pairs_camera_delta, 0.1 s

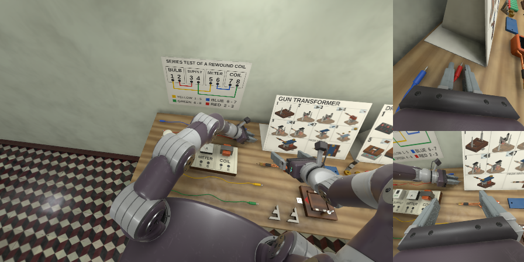R 345 94 629, -4 -26 97, 100 -4 3, 94. L 316 39 932, 82 25 51, 14 78 -60, 23. Base. Camera 785, 0 -60 -80

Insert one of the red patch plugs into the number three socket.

R: position x=+0 y=+0 z=+0 rotation rx=+0.0 ry=+0.1 rz=+0.0 | L: position x=+0 y=+0 z=+1 rotation rx=+0.5 ry=+0.0 rz=+0.0 grip=-23 | base forward=+0 left=+0 turn_left=+0.0
